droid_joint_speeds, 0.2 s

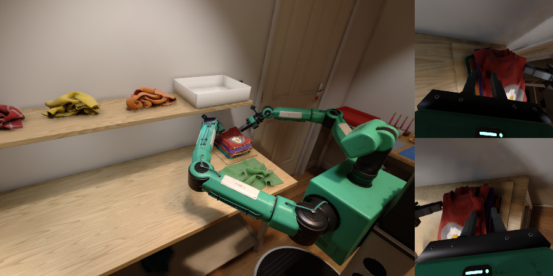R joints 109 32 -109 78 -64 41 -150, 782 -93 110, 44 55 -71, 27 -84 -48, 31. L joints 96 33 -86 76 104 -53 28, 788 99 113, 41 -59 -70, -32 -81 49, 30. Torso joints 396. Base. Camera -109 808 757, 71 -50 -51, -54 -84 7

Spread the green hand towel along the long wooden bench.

[0.00, 0.16, 0.03, 0.13, -0.07, -0.08, -0.08, 0.70, -0.04, 0.14, 0.05, 0.11, -0.05, 0.09, -0.13, 0.70, 0.000, 0.000, 0.000, 0.00]
